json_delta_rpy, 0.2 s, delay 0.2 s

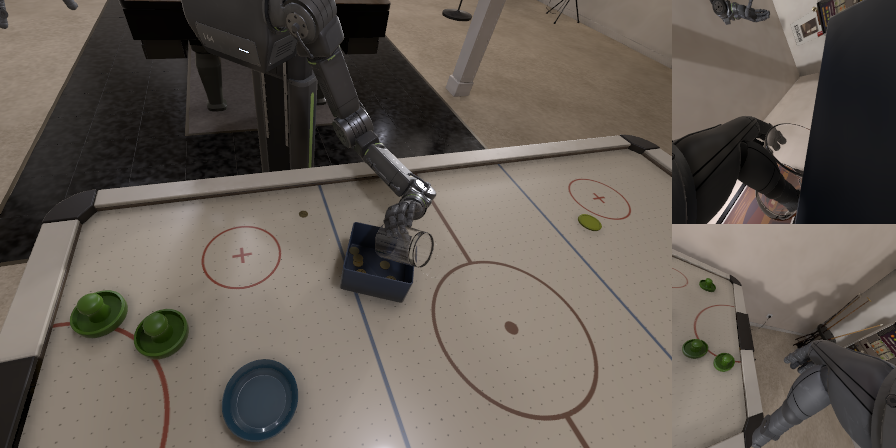R 516 35 475, 0 0 -100, 100 0 0, 81, tips 13 -10 103, 18 89 104, 3 90 105, -11 90 102, -24 88 86. L 327 609 147, 87 47 -11, -39 54 -75, 70, tips 13 4 105, 17 -79 105, 4 -78 105, -10 -76 102, -23 -73 92. Camera 776 662 666, -60 -27 -75, -50 86 9

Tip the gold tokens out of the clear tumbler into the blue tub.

{"left": {"position": {"x": 0.2, "y": 0.4, "z": -0.7}, "grip": 0.68}}
